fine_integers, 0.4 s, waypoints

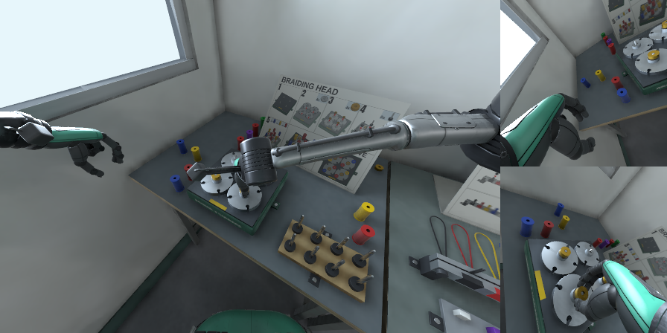R 444 25 92, -1 0 -100, 99 17 -1, 19, tips 15 30 124, 23 63 125, 6 64 125, -10 42 56, -22 42 51. L 467 388 157, 0 0 -100, -96 26 0, 38, tips 15 -20 124, 24 -73 125, 6 -73 126, -10 -40 66, -21 -39 60. Base. Head 1 36. Camera 155 2 469, 71 1 -71, 2 -100 0
44394,2525,9249,-20203,-23937,117,1857,1542,2992,12392,2322,6286,12488,608,6413,12471,-1035,4218,5600,-2206,4194,5066,46675,38843,15714,19021,-24942,6,3810,1492,-2008,12415,2353,-7303,12532,622,-7333,12557,-954,-4029,6576,-2147,-3892,5987,0,0,0,168,6281

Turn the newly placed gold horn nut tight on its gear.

44471,2449,9271,-28593,-13081,79,362,1718,5329,11573,2159,5099,12118,564,5246,11980,-1022,4372,5529,-2168,4194,5052,46679,38800,15666,19013,-24936,4,3824,1507,-2004,12412,2350,-7298,12534,620,-7350,12562,-954,-4029,6580,-2112,-3916,5961,-6,-10,-2,197,6287
